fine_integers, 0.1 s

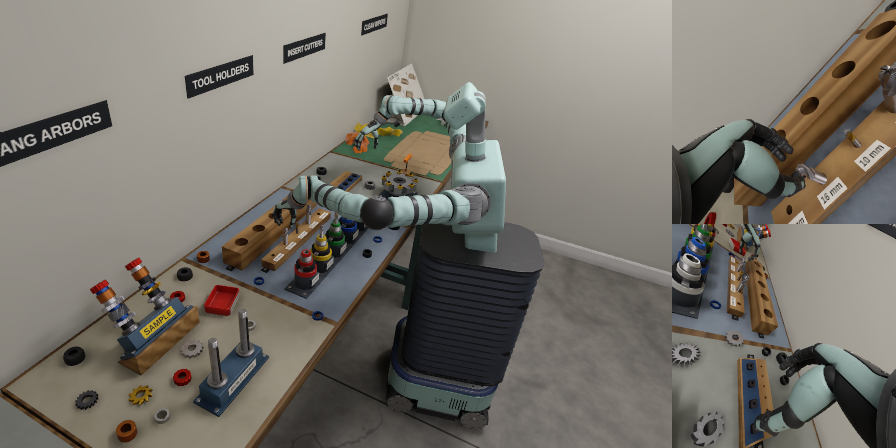R 481 -344 201, 0 0 -100, 87 49 0, 62, tips 13 2 105, 20 77 105, 6 77 105. L 669 214 117, -1 0 -100, -96 26 0, 30, tips 13 -18 105, 20 -60 106, 5 -61 106. Base. Camera 255 1501 1002, 15 -82 -55, -97 -22 6
48076,-34392,20118,15840,27109,4,6225,1262,179,10456,1970,7658,10549,551,7672,10519,66859,21352,11734,19018,-24927,-3,2991,1251,-1807,10468,2047,-6035,10571,520,-6081,10574,0,0,0

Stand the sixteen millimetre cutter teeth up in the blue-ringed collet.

48051,-34339,20143,15836,27107,11,6273,1266,119,10457,1962,7715,10531,556,7689,10520,66906,21334,8980,19075,-24980,82,3034,1247,-1816,10469,2044,-6040,10569,517,-6086,10571,-2,-11,-5
